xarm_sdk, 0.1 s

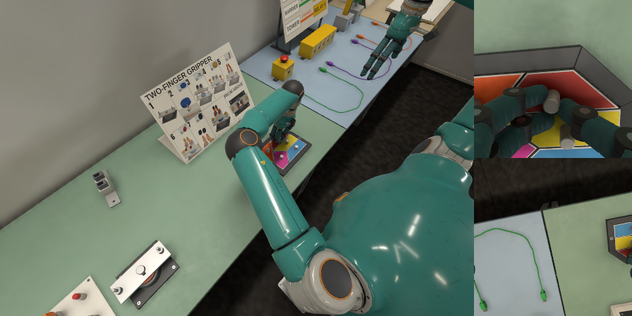R 364 -353 335, 0 0 -100, 0 100 0, 126, tips 0 -75 146, 12 74 147, -12 74 147. L 498 -107 36, 0 5 -100, 0 -100 -5, 3, tips 0 11 146, 12 -12 148, -12 -6 145. Base. Camera 155 373 768, 44 -33 -84, -63 -78 -2
right.set_servo_cartesian([364.2, -353.2, 334.8, 180.0, 0.1, 179.9])
right.set_gripper_position(850)
right.move_thumb(0.0, -74.9, 145.6)
right.move_index(11.5, 73.6, 146.7)
right.move_middle(-11.5, 73.6, 146.7)
left.set_servo_cartesian([497.6, -107.0, 36.2, -177.4, 0.2, 0.2])
left.set_gripper_position(19)
left.move_thumb(0.0, 11.1, 145.6)
left.move_index(11.5, -11.9, 147.7)
left.move_middle(-11.5, -5.8, 145.1)
base.move(0.0, 0.0, 0.0)

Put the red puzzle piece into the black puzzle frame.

right.set_servo_cartesian([364.2, -353.3, 334.8, 180.0, 0.1, 179.9])
left.set_servo_cartesian([497.7, -107.0, 34.0, -177.3, 0.2, 0.2])
left.set_gripper_position(32)
left.move_thumb(0.0, 12.7, 145.5)
left.move_index(11.5, -13.5, 147.6)
left.move_middle(-11.5, -7.8, 145.1)
base.move(0.0, 0.1, 0.0)
